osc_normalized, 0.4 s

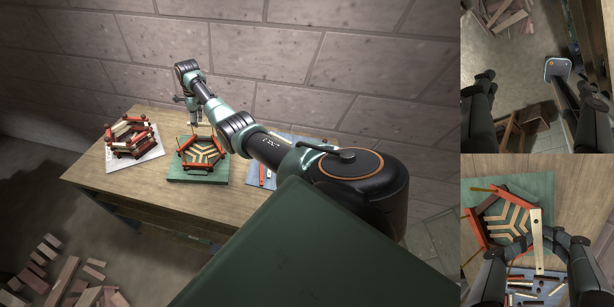R 658 -390 1030, 0 0 -100, 65 -76 0, 9, tips 0 -13 145, 12 13 146, -12 13 146. L 380 353 1322, 0 0 -100, 0 -100 0, 126, tips 0 75 145, 12 -74 147, -12 -74 147. Base. Head -45 50. Camera 109 -54 1564, 45 -45 -77, -71 -71 0

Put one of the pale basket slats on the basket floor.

[0.000, -0.001, -0.205, 0.000, 0.000, 0.000, 1.00, 0.000, 0.000, 0.000, 0.000, 0.000, 0.000, 0.000, 0.000, 0.000, 0.000, 0.000, 0.000, 0.000, 0.000, 0.000, -1.00, 0.000, 0.000, 0.000, 0.000, 0.000, 0.000, 0.000, 0.000, 0.000, 0.000, 0.000, 0.000, 0.000, 0.000]
